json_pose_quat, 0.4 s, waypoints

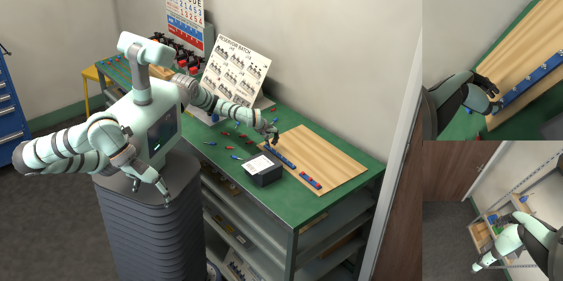R 355 -433 504, 0 0 -100, 100 0 0, 81, tips 13 -10 103, 18 89 104, 3 90 105. L 333 437 50, 0 0 -100, -39 -92 0, 17, tips 13 -24 105, 20 -54 105, 5 -54 105. Base. Camera 901 -1059 1284, -40 69 -60, 88 48 -4
{"right": {"position": [0.355, -0.433, 0.504], "rotation": [0.001, -0.706, -0.708, -0.002], "gripper": 0.081, "thumb": [0.013, -0.010, 0.103], "index": [0.018, 0.089, 0.104], "middle": [0.003, 0.090, 0.105]}, "left": {"position": [0.333, 0.437, 0.050], "rotation": [0.001, 0.980, -0.201, 0.002], "gripper": 0.017, "thumb": [0.013, -0.024, 0.105], "index": [0.020, -0.054, 0.105], "middle": [0.005, -0.054, 0.105]}, "base": [0.000, 0.000, 0.000]}

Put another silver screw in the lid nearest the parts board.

{"right": {"rotation": [0.000, -0.706, -0.708, -0.002]}, "left": {"position": [0.332, 0.438, 0.032]}}
